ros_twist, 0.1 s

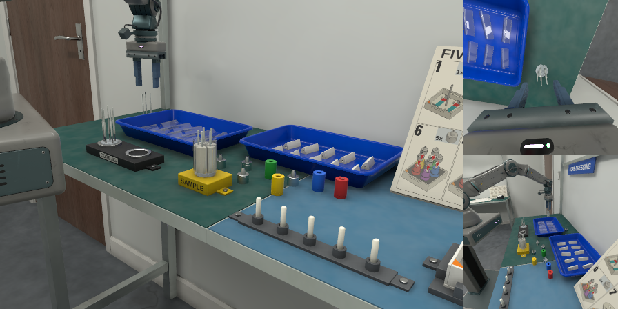R 543 484 121, -1 0 -100, -53 85 1, 52. Base. Camera 71 -678 304, 53 79 -31, 83 -56 2

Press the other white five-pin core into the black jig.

twist: {linear: {x: 0.005, y: 0.002, z: -0.007}, angular: {x: 0.00, y: 0.00, z: 0.00}}
gripper: {position: 0.052}
cmd_vel: {linear: {x: 0.000, y: 0.000}, angular: {z: 0.00}}
